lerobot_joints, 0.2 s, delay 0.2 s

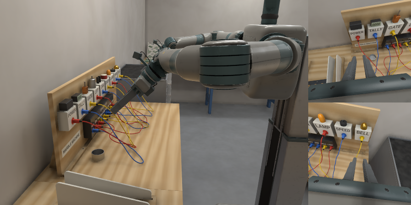R joints 87 84 -93 110 62 -46 38, 649 -545 258, 71 0 -71, 0 -100 0, 24. L joints 96 57 -101 130 43 -73 83, 647 271 274, 71 0 -70, 0 -100 0, 24. Torso joints 785. Base. Camera 438 1114 583, 8 -95 -31, -100 -8 1
{"right_j1.pos": 87.3, "right_j2.pos": 83.9, "right_j3.pos": -92.9, "right_j4.pos": 110.0, "right_j5.pos": 61.8, "right_j6.pos": -46.2, "right_j7.pos": 37.8, "right_grip.pos": 19, "left_j1.pos": 95.6, "left_j2.pos": 57.0, "left_j3.pos": -101.3, "left_j4.pos": 129.9, "left_j5.pos": 42.7, "left_j6.pos": -72.6, "left_j7.pos": 82.8, "left_grip.pos": 19, "t1.pos": 784.7, "forward.pos": 0.0, "left.pos": 0.0, "turn_left.pos": 0.0}

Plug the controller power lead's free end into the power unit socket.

{"right_j1.pos": 87.2, "right_j2.pos": 83.9, "right_j3.pos": -93.0, "right_j4.pos": 110.0, "right_j5.pos": 61.6, "right_j6.pos": -46.1, "right_j7.pos": 37.9, "right_grip.pos": 19, "left_j1.pos": 95.6, "left_j2.pos": 58.0, "left_j3.pos": -100.9, "left_j4.pos": 132.8, "left_j5.pos": 42.9, "left_j6.pos": -74.3, "left_j7.pos": 83.8, "left_grip.pos": 19, "t1.pos": 785.7, "forward.pos": 0.0, "left.pos": 0.0, "turn_left.pos": 0.0}
